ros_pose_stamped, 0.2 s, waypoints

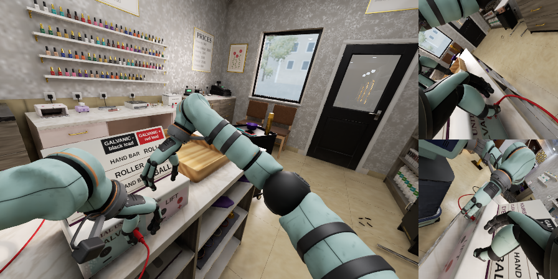R 589 -69 1018, 1 -2 -100, -34 94 -2, 43, tips 12 11 105, 20 67 105, 5 68 105. L 497 -19 958, 2 1 -100, -48 88 0, 25, tips 12 -20 105, 20 -58 105, 5 -58 105. Base. Camera 236 -35 1280, 86 -37 -36, -36 -93 10
right_pose: {position: {x: 0.5886, y: -0.0689, z: 1.0180}, orientation: {x: -0.173, y: 0.985, z: -0.011, w: 0.002}}
right_gripper: {position: 0.0433}
right_thumb: {thumb_x: 0.0123, thumb_y: 0.0115, thumb_z: 0.1046}
right_index: {index_x: 0.0204, index_y: 0.0672, index_z: 0.1054}
right_middle: {middle_x: 0.0054, middle_y: 0.0676, middle_z: 0.1053}
left_pose: {position: {x: 0.4971, y: -0.0190, z: 0.9576}, orientation: {x: -0.246, y: 0.969, z: 0.005, w: 0.010}}
left_gripper: {position: 0.0253}
left_thumb: {thumb_x: 0.0124, thumb_y: -0.0202, thumb_z: 0.1045}
left_index: {index_x: 0.0200, index_y: -0.0580, index_z: 0.1052}
left_middle: {middle_x: 0.0055, middle_y: -0.0581, middle_z: 0.1053}
base: {forward: 0.0000, left: 0.0000, turn_left: 0.000}

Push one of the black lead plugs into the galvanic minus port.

right_pose: {position: {x: 0.5871, y: -0.0688, z: 1.0406}, orientation: {x: -0.173, y: 0.985, z: -0.005, w: 0.010}}
right_gripper: {position: 0.0437}
right_thumb: {thumb_x: 0.0124, thumb_y: 0.0112, thumb_z: 0.1046}
right_index: {index_x: 0.0203, index_y: 0.0671, index_z: 0.1055}
right_middle: {middle_x: 0.0058, middle_y: 0.0672, middle_z: 0.1058}
left_pose: {position: {x: 0.4770, y: -0.0200, z: 0.9871}, orientation: {x: -0.254, y: 0.967, z: -0.012, w: 0.019}}
left_gripper: {position: 0.0241}
left_thumb: {thumb_x: 0.0125, thumb_y: -0.0210, thumb_z: 0.1045}
left_index: {index_x: 0.0203, index_y: -0.0575, index_z: 0.1051}
left_middle: {middle_x: 0.0048, middle_y: -0.0582, middle_z: 0.1056}
base: {forward: 0.0001, left: -0.0001, turn_left: 0.000}
